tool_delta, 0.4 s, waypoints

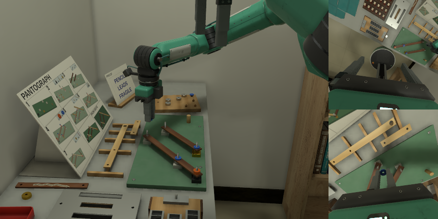R -52 475 1031, 0 100 1, 42 -1 91, 18. L 90 124 660, 0 100 0, -22 0 98, 110. Base. Camera 1361, 0 40 92, 100 0 0

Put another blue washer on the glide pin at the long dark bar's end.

R500479518500500500482 L499500500500500500500 B500500500
